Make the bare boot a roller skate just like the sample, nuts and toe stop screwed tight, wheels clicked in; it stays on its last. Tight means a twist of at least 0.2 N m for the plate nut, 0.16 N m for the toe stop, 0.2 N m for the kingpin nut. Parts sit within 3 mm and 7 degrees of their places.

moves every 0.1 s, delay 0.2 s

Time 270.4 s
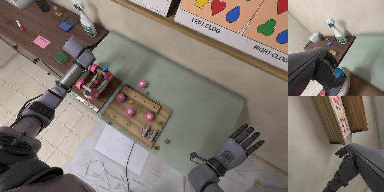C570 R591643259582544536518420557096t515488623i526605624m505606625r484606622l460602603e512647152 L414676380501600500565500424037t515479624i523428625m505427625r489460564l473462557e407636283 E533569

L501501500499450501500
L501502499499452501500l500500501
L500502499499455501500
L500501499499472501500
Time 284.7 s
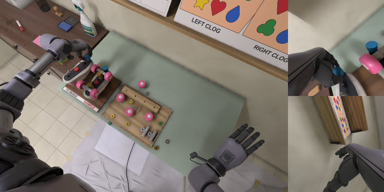C570 R591643259582544536518420557096t515488623i526605624m505606625r484606622l460602603e512647152 L415677380500600500439500421023t515473624i522434626m505437625r488457556l472460551e379615284 E533569

L500500500500499500500t500493498i500504499m500502499
L501499500500498500500t500499500i500501500m500501500
L501499500500491500500t500501500i500499500m500499500
L501499501500478500500
L501498501500466500500t501500500i500499500m500499500
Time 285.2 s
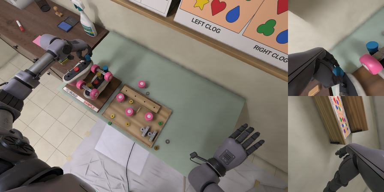C570 R591643259582544536518420557096t515488623i526605624m505606625r484606622l460602603e512647152 L415677380500600500441500419025t515475625i522434626m505436625r488457556l472460551e379615284 E533569

L501498501500460500500t501500500i500498500m500498500
L500498501500456500500t501504500i500495500m500495500r500500501
L500498501500454500500m500494500r500502505l500501504
L500499502500452500500t501502499m500495500r500501505l500501505
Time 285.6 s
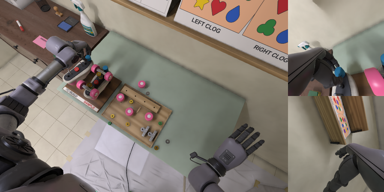C570 R591643259582544536518420557096t515488623i526605624m505606625r484606622l460602603e512647152 L415677380500600500490500401029t515477625i522432626m505434625r488457556l472460551e385624279 E533569

L500500502500451501500r500501505l500501505
L501500501500451501500r500501505l500501505
L500501500499451501500t500498500r500501505
L499501500499451501500l500501503
